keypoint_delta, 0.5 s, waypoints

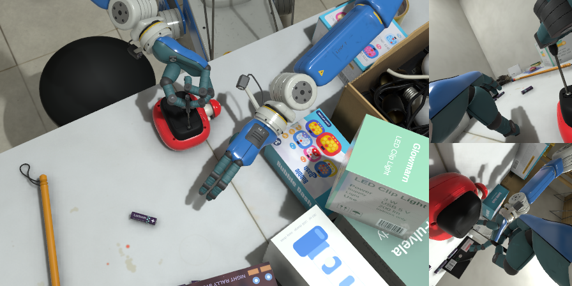R 20 1163 637, 4 19 -98, 100 -1 3, 0, tips 16 36 107, 19 54 108, 6 45 63. L 69 1239 533, -53 76 -38, 28 58 77, 85, tips 15 3 124, 21 -97 125, 4 -97 125. Base. Camera 1289, 5 90 44, 100 -6 0

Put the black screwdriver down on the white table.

R457501489591502513587502528t504519488i503483487m500500500 L500501499501499500501499500 B500500500
